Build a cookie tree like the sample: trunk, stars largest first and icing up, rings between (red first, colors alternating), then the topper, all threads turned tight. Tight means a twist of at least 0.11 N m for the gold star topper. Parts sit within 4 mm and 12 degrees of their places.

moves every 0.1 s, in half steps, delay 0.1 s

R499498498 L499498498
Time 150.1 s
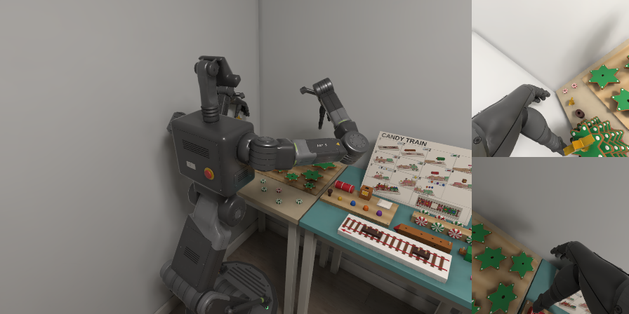C529 R604625549500600500565500576096t515488623i521606624m504606625r487607622l472604602e600614461 L502641625500600500435500424096t515512623i521394624m504394625r487393622l472396602e461657573

R499494492 L503492503501500497500
R500488480 L513484510502498495500e501490508
R503478462500498500500 L529470522505496491500e498476520
R504470444 L547456532507494486500e510466524
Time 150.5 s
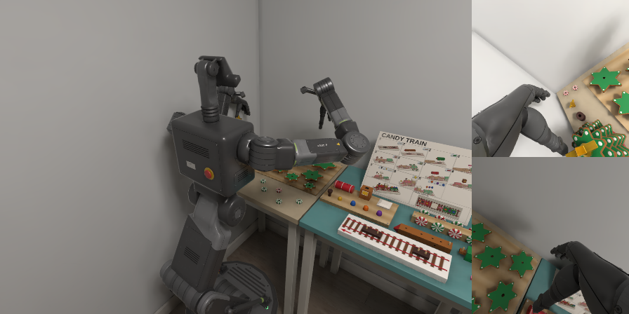C529 R604624546500600500565500576096t515488623i521606624m504606625r487607622l472604602e600613460 L504640626502600501436502423096t515512623i521394624m504394625r487393622l472396602e462656573

R507468431500496500500 L559438540510494483500
R509470426 L566426541512496482500
R511472425500496500500 L567416539514498481500e523438529
R511474425 L567412534514498483500e521434528
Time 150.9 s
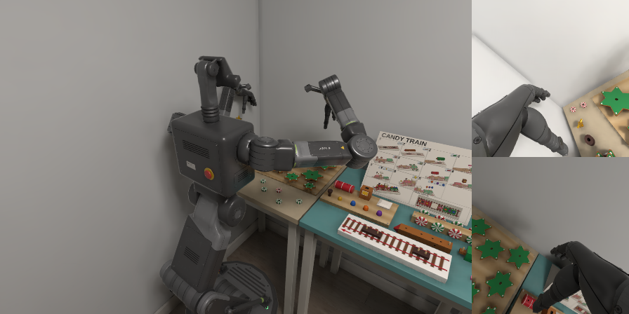C529 R606618534500600500563500578096t515488623i521606624m504606625r487607622l472604602e602612450 L516628635512599507439513422096t515512623i521394624m504394625r487393622l472396602e466648578

R511476425500496500500 L559408527515500485500
R511478425 L556400519516506487500e522430521
R512480423 L550396505517510488500e514428522
R514482422498498501500 L544392490518514492500e514428518
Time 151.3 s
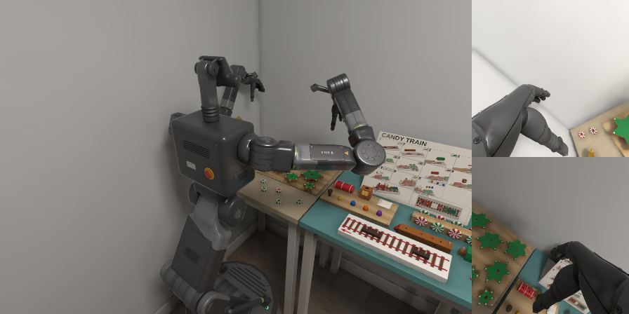C529 R608614519500600500561499579096t515488623i521606624m504606625r487607622l472604602e602610437 L529610640522596516439526425096t515512623i521394624m504394625r487393622l472396602e470634583

R514482422498496501500 L536396472521518498500
R515486424 L528404455522522501500
R515486424500498500500 L527420441523524503500e503460507
R515486424500498500500 L526434430523524503500e501470506
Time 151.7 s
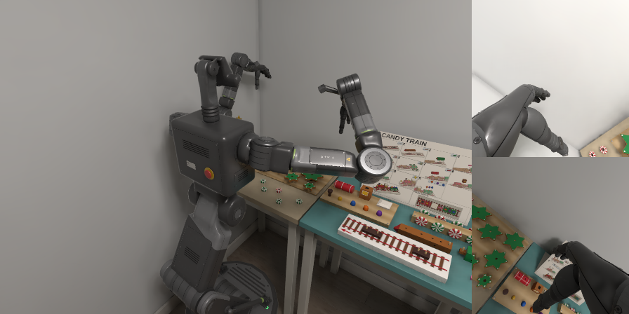C529 R612611504500600500560500580096t515488623i521606624m504606625r487607622l472604602e600609423 L536590634525593526431536437096t515512623i521394624m504394625r487393622l472396602e474622585

R513488429500496500500 L526444423525524502500e503478503
R512490438 L531448417523522499500e503482501
R510492448 L537456410524520496500e506484499
R509494455 L540460406524520496500e504482500
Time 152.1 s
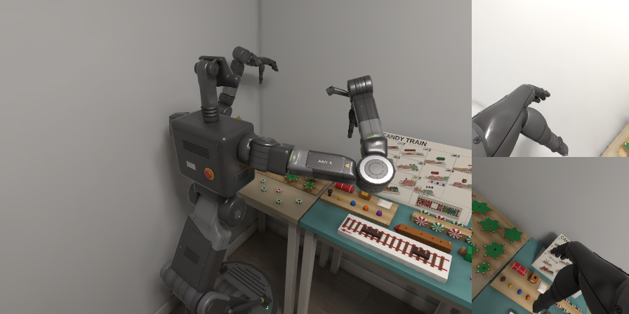C529 R615610491500600500558500581096t515488623i521606624m504606625r487607622l472604602e596607409 L543579619529588537422544455096t515512623i521394624m504394625r487393622l472396602e474616586

R504496470500498500500 L538464403524520496500e508480499
L536464402523518497500e506474499
L535466404523518497500e508470499
L534470407522518499500e504462500
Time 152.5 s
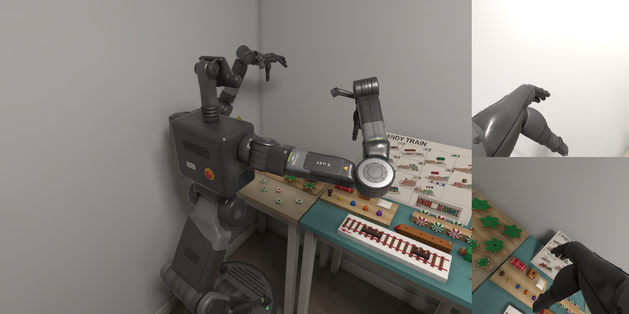C529 R616609485500600500558500582096t515488623i521606624m504606625r487607622l472604602e592606403 L551572600536581547419552473096t515512623i521394624m504394625r487393622l472396602e475613586

L533470410522516499500e507456497
R497496499e500500500 L529470411522514501500e504450498
Re500502500 L527472416522514501500e508448494
L524478424521512504500e506446493
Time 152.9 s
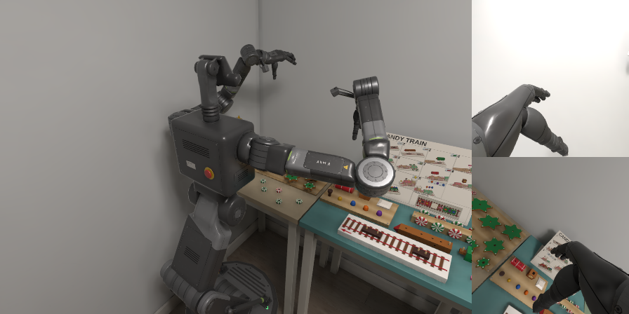C529 R616610486500600500558500582096t515488623i521606624m504606625r487607622l472604602e592606403 L559566581541572556416554492096t515512623i521394624m504394625r487393622l472396602e477602585

L518478440517510504500e503444492
L511486460512506503500e497460497
L503492481505504502500e500474496
L499496492e501488497
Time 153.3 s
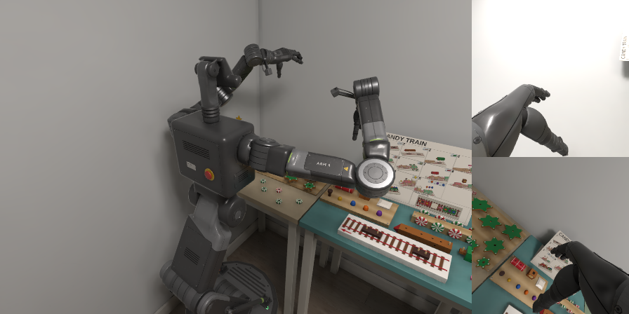C529 R616609485500600500558500582096t515488623i521606624m504606625r487607622l472604602e593606403 L562563572543567560415553501096t515512623i521394624m504394625r487393622l472396602e477594585

hold
hold
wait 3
R494496501 L494496501
hold
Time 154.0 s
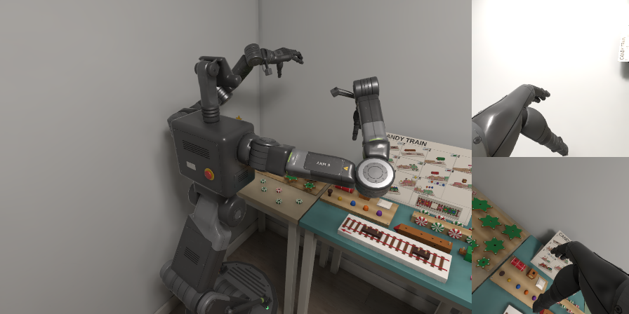C529 R616609486500600500558500582096t515488623i521606624m504606625r487607622l472604602e593606403 L562563572543568560415552502096t515512623i521394624m504394625r487393622l472396602e477593584

L494496501
hold
hold
B499499501
B496492508
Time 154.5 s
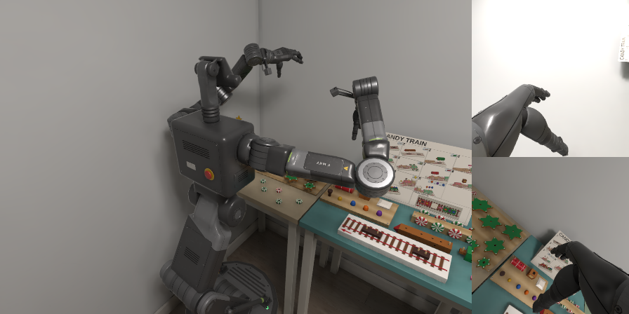C529 R616609486500600500558500582096t515488623i521606624m504606625r487607622l472604602e593606403 L562563572543568560415552502096t515512623i521394624m504394625r487393622l472396602e476593584

B490481520
R499498494 B483468533
B477458543
B474450550
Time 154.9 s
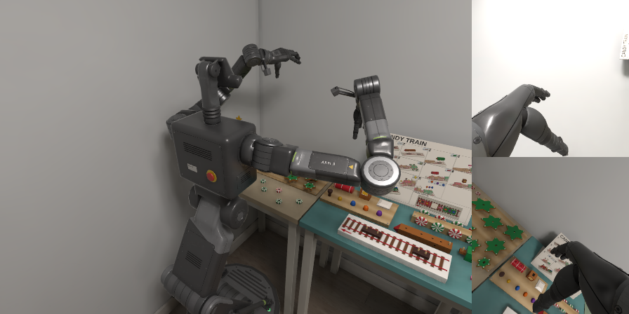C529 R617609487500600500553500585096t515488623i521606624m504606625r487607622l472604602e599606401 L559563571540568562415553497096t515512623i521394624m504394625r487393622l472396602e474593577

B473448551
B474450550
B477457544
L490502513500500500500 B482466536
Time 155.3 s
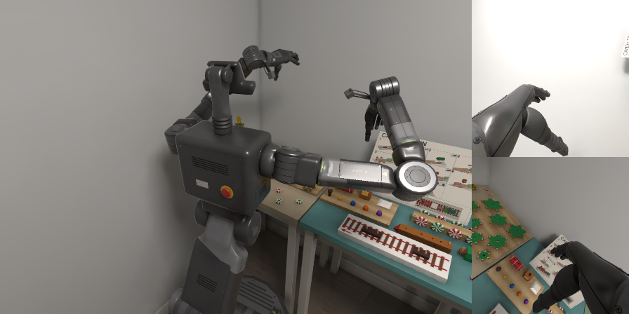C529 R625609483500600501541500591096t515488623i521606624m504606625r487607622l472604602e618606398 L555562557530567568416552485096t515512623i521394624m504394625r487393622l472396602e469593554

B489478523
R492496508 B496491510
L495500509 B499499507
B500501516
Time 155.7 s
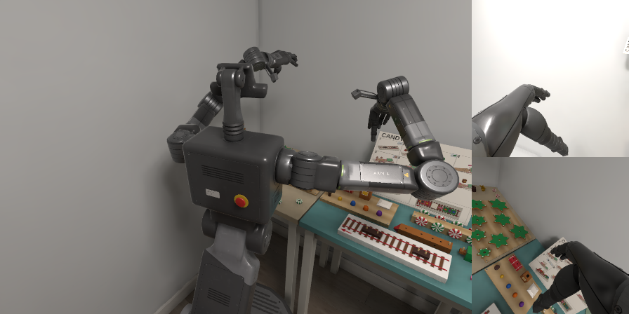C529 R628609484500600500534500594096t515488623i521606624m504606625r487607622l472604602e628606400 L553563552525567570417552479096t515512623i521394624m504394625r487393622l472396602e466593543

B500500530
B499499541
B498498551
B498498560
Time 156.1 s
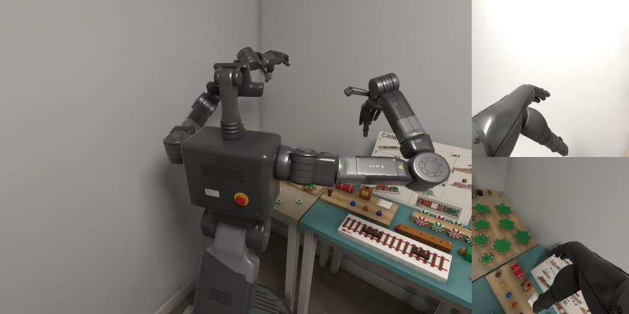C529 R623609497500600500525500597096t515488623i521606624m504606625r487607622l472604602e631606414 L542563558518567572420552472096t515512623i521394624m504394625r487393622l472396602e456593538

B499498568
B499499574
B498499579
B498498581
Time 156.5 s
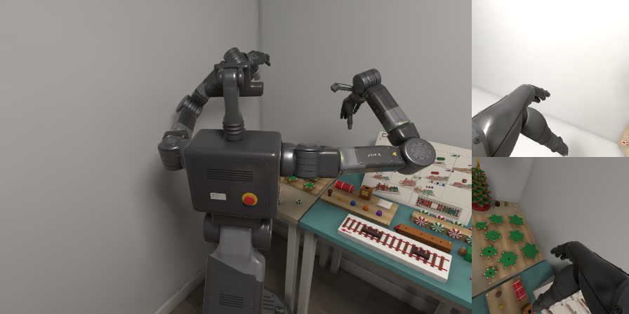C529 R612609516500600500508500600096t515488623i521606624m504606625r487607622l472604602e634606434 L521563563506567574426552458096t515512623i521394624m504394625r487393622l472396602e441593531

B498498582
B498498581
B498498578
B498498574
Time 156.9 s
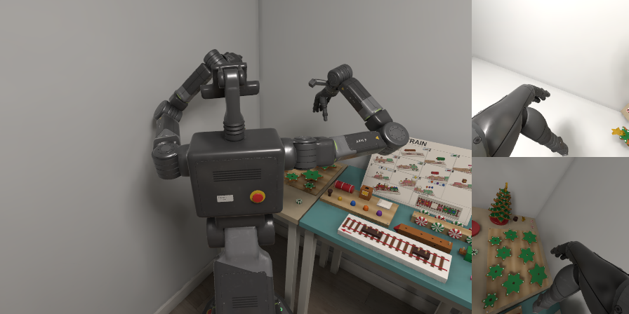C529 R590609540500600500484500599096t515488623i521606624m504606625r487607622l472604602e631606465 L492563565489567573437552442096t515512623i521394624m504394625r487393622l472396602e421593514

B499499566
B499499559
B499499549
B499499538
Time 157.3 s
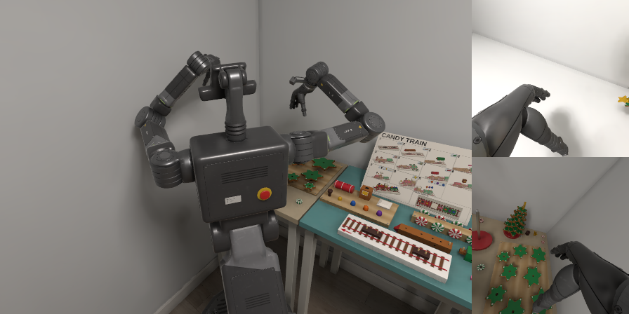C529 R568609556500600500465500594096t515488623i521606624m504606625r487607622l472604602e624606491 L467563561474567569450552431096t515512623i521394624m504394625r487393622l472396602e408593497

B499499527
B500499516
hold
hold
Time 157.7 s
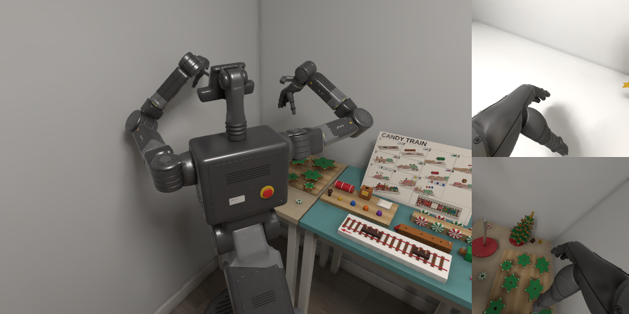C529 R558609562500600500457500590096t515488623i521606624m504606625r487607622l472604602e619606501 L457563557468567567456552427096t515512623i521394624m504394625r487393622l472396602e404593489

hold
hold
hold
hold
hold
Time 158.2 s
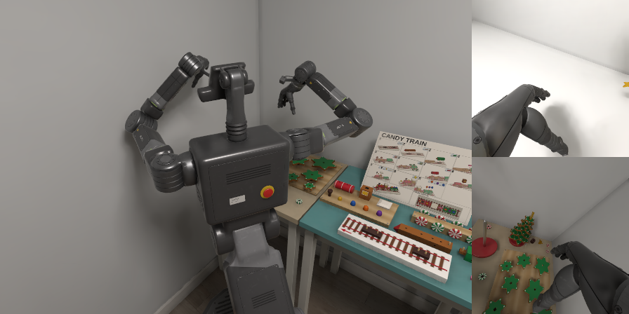C529 R558609562500600500457500590096t515488623i521606624m504606625r487607622l472604602e619606501 L457563557468567567456552427096t515512623i521394624m504394625r487393622l472396602e404593489

hold
R496498495499500503500
R491498493498502505500
R484498489496502511500
R479496487491504515500
R473496483487504521500e506496493
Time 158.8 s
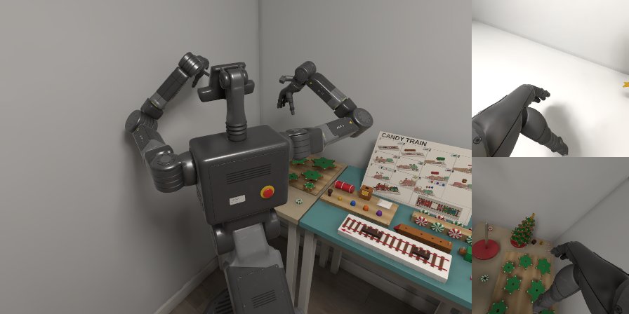C529 R556609561495600498458500591096t515488623i521606624m504606625r487607622l472604602e619606501 L457563557468567567456552427096t515512623i521394624m504394625r487393622l472396602e404593489

R465494480485506526500e509492490
R460494474481508532500e511490484
R456490469477512536500e511492484
R455486467471514539500e513494484
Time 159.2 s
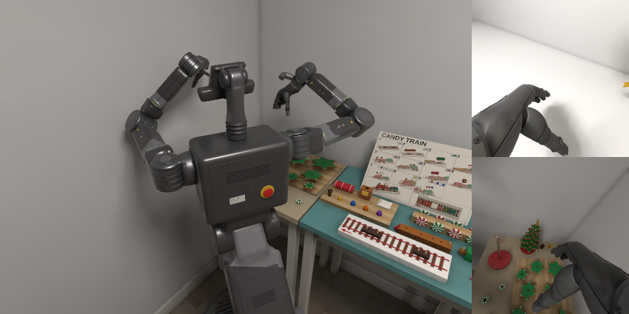C529 R550609557479597489461502592096t515488623i521606624m504606625r487607622l472604602e620605500 L457563557468567567456552427096t515512623i521394624m504394625r487393622l472396602e404593489

R452480464467516545500e512492482
R451476462461518550500e514492477
R453470462453522553500
R453460462446524556500
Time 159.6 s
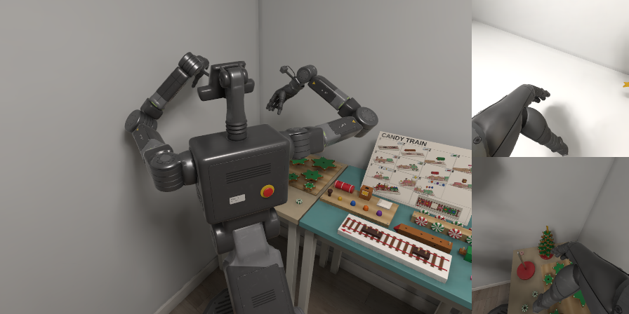C529 R539604549447579471470515594096t515488623i521606624m504606625r487607622l472604602e622604495 L457563557468567567456552427096t515512623i521394624m504394625r487393622l472396602e403592489

R456450464439526559500
R463440470430528565500e513498470
R472434480422530566500e514500468
R483428490415532570500
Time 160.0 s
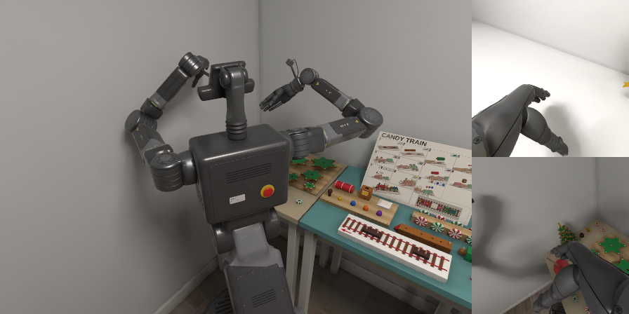C529 R530595543419542459475539589096t515488623i521606624m504606625r487607622l472604602e624603491 L457563557468567567457552427096t515512623i521394624m504394625r487393622l472396602e403593489

R496422502407532571500
R512420517397530575500
R527424532390528578500
R541432545384526581500e513504464
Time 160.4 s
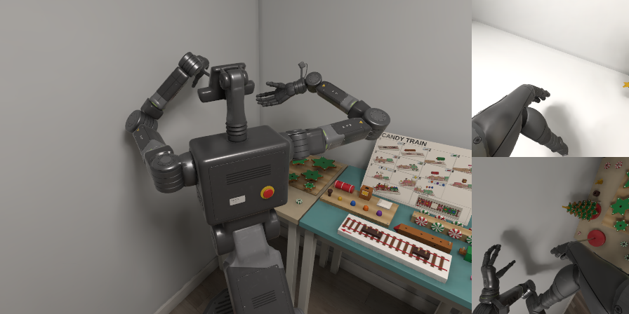C529 R529578544407475474464572559096t515488623i521606624m504606625r487607622l472604602e627601483 L457563557468567567456552427096t515512623i521394624m504394625r487393622l472396602e404593489

R553442558379522583500
R559452561377514588500e509530481
R558466564381508587500
R550474559385502587500
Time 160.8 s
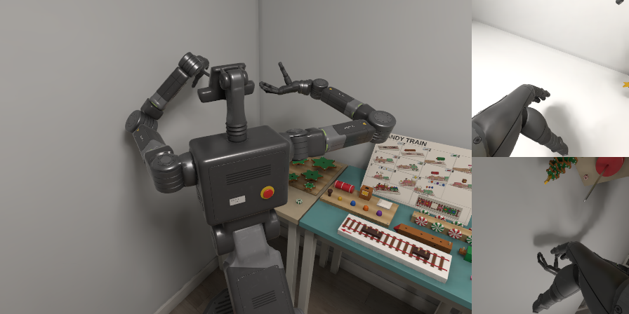C529 R542564559442427537422562501096t515488623i521606624m504606625r487607622l472604602e629604477 L457563557468567567456552427096t515512623i521394624m504394625r487393622l472396602e404593489

R541484561387498586500
R529496557389494585500
R520510557391492584500
R513524555392494584500
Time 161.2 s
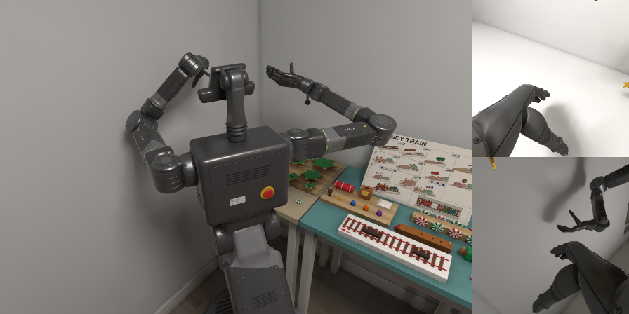C529 R551562571476448582403505475096t515488623i521606624m504606625r487607622l472604602e629604477 L457563557468567567456552427096t515512623i521394624m504394625r487393622l472396602e404593489

R508540553392496584500
R500552546395498580500e489528535 Le498496501
R497562538394506583500
R491568530391512586500
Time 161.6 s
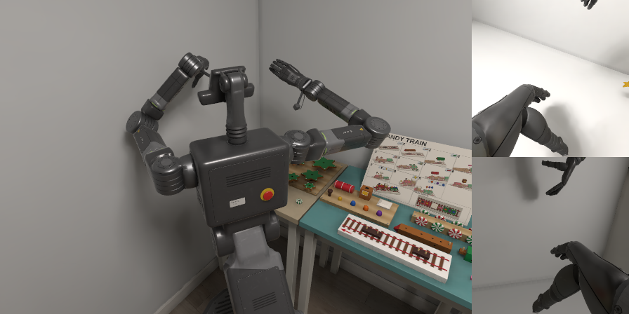C529 R553572583486505599418443491096t515488623i521606624m504606625r487607622l472604602e627610483 L457564557468568566456552426096t515512623i521394624m504394625r487393622l472396602e404594489

R490590522382516590500
R486584508390520578500
R489580496403522557500
R495576489412522534500e489474524
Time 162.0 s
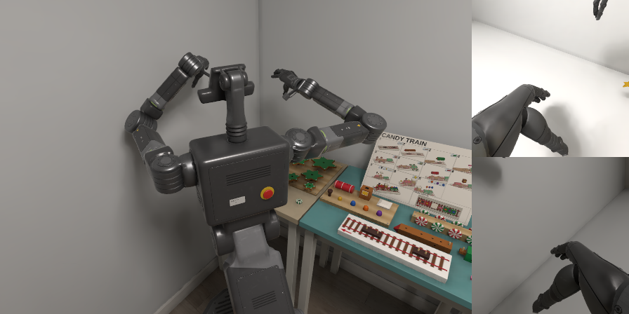C529 R551589586475561575461423550096t515488623i521606624m504606625r487607622l472604602e626606488 L456563557468567567457552427096t515512623i521394624m504394625r487393622l472396602e403593489

R503568486423516509500e488472527
R505556482438502488500e485470526
R506544480452488475500
R506526478466476471500e484474522
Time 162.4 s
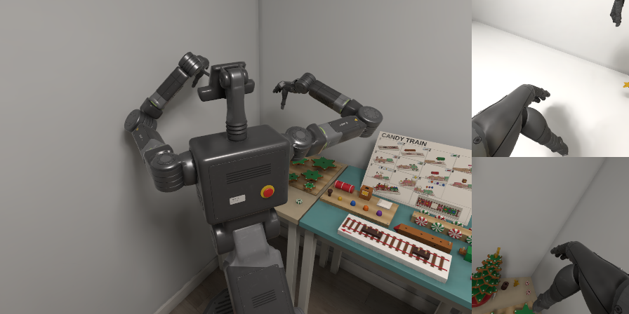C529 R552604583473589537477456587096t515488623i521606624m504606625r487607622l472604602e623601493 L457563557468567567456552427096t515512623i521394624m504394625r487393622l472396602e403592489

R503516477472468471500e486466517
R501506473478466475500e487464514
R499500472480466480500
R494496472483466486500
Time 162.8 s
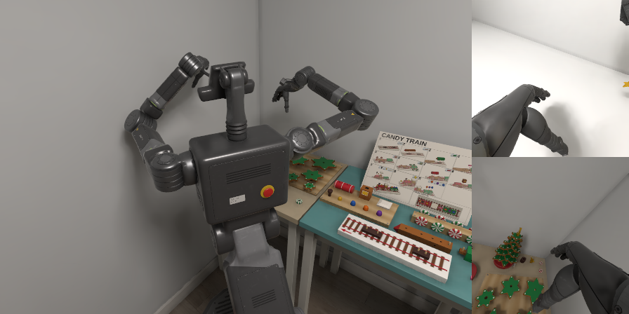C529 R553609578485598514454481587096t515488623i521606624m504606625r487607622l472604602e621595497 L457563557468567567456552427096t515512623i521394624m504394625r487393622l472396602e403592489

R493494475486466488500
R493492475489468490500
R494490476491470493500
R493488479491472495500
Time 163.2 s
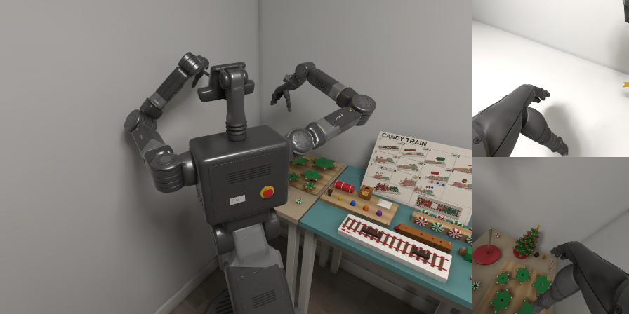C529 R553609572493600500432495574096t515488623i521606624m504606625r487607622l472604602e618591500 L457563557468567567456552427096t515512623i521394624m504394625r487393622l472396602e403592489

R494488481494476496500
R494490485495482498500
R494490487497486499500
R498494490497490499500
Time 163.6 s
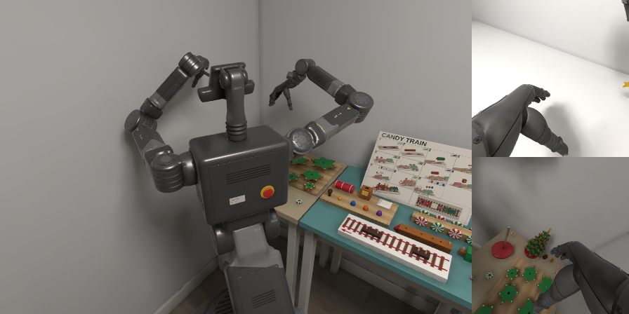C529 R552607569495600495422499563096t515488623i521606624m504606625r487607622l472604602e617589502 L457563557468567567456552427096t515512623i521394624m504394625r487393622l472396602e403592489

R499494492
R498496496500498500500
hold
hold
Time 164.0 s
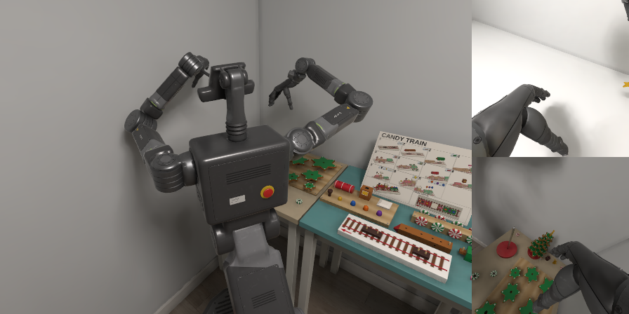C529 R552606568496600494420500560096t515488623i521606624m504606625r487607622l472604602e617589502 L457563557468567567456552427096t515512623i521394624m504394625r487393622l472396602e403592489

hold
R498502496 L498502496e507510506
R498514496e499532507 L498514496e511528510
R499530498e497560514 L499530498e513546514
R499546498e496578517 L497546499e511560515
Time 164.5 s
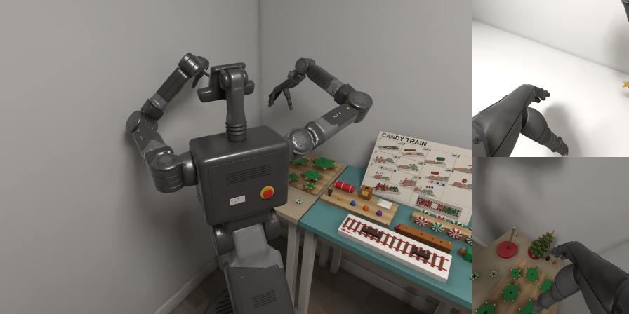C529 R551607568496600495420500559096t515488623i521606624m504606625r487607622l472604602e617591502 L457564557468567567456552427096t515512623i521394624m504394625r487393622l472396602e404594490

R499554498e497580514 L497556499e508568514
R497558499e497578512 L497560499e506570515
R497556499e497574512 L497556499e508564514
R497546497498500501500e497564512 L497546499e508554514
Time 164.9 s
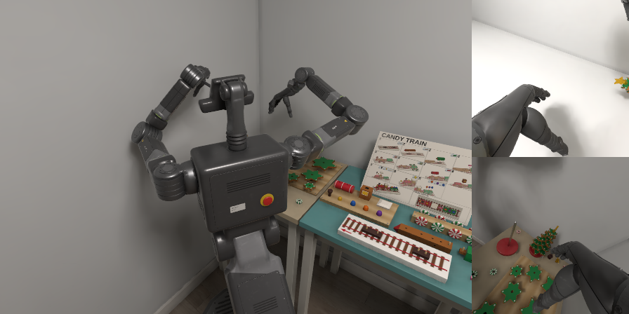C529 R551620569496600494420500559096t515488623i521606624m504606625r487607622l472604602e616610506 L456576558468567567456552427096t515512623i521394624m504394625r487393622l472396602e406611493

R498540496e496558511 L497542497e506548513
R498544496e496562511 L498544496e506552515
R499544498e497564512 L498544496e507552517
R499548498e497568512 L498546496e508554518
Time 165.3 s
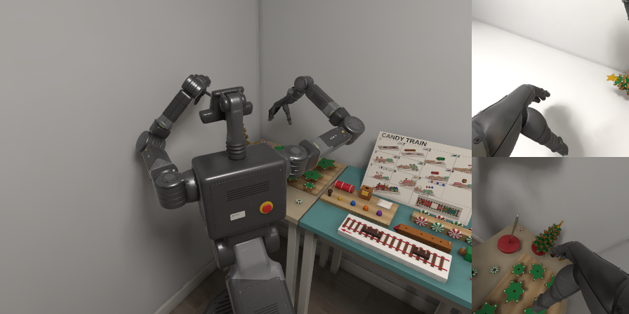C529 R551628568495600494420500560096t515488623i521606624m504606625r487607622l472604602e615619507 L456584558468567567457552427096t515512623i521394624m504394625r487393622l472396602e406618495

R498542496e496568515 L498542496e511552519
R498534494e493566518 L499534494e511546521
R499518494502500499500e491552519 L501518493e512530517
R500502496e492530512 L501504493e511512510
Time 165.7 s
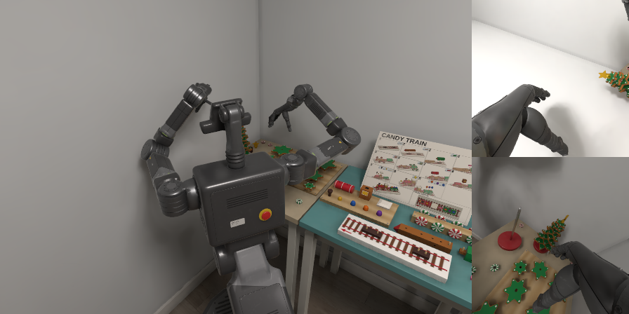C529 R551637568496600494420500560096t515488623i521606624m504606625r487607622l472604602e615632510 L456593558468567567456552427096t515512623i521394624m504394625r487393622l472396602e408629498

L499494494
hold
hold
hold
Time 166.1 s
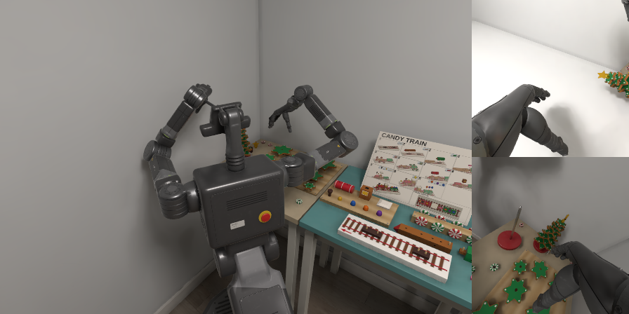C529 R552637568496600495420500560096t515488623i521606624m504606625r487607622l472604602e614636512 L457593557468567567456552427096t515512623i521394624m504394625r487393622l472396602e409630499

hold
Ri499500500m500496500
R498498496i498500500m500476497r500484501l500495503
Ri496500500m501449480r500456492l502471507
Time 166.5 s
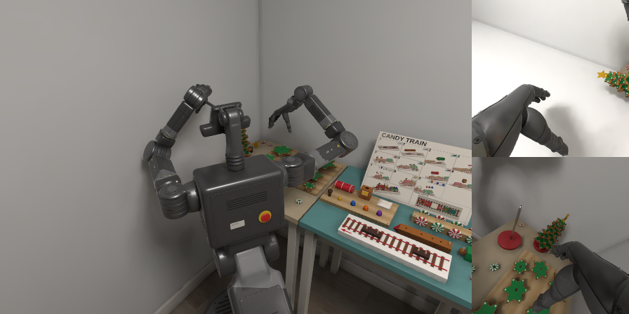C529 R552637568496600494420500560096t515488623i521606624m504603625r487606622l472604602e614636512 L457594557468567567456552427096t515512623i521394624m504394625r487393622l472396602e409631499

Ri495500500m502445456r502438465l507442492
Rm502466457r503453448l507442463
Rm501488474r502479459l504467453
Rl500494468
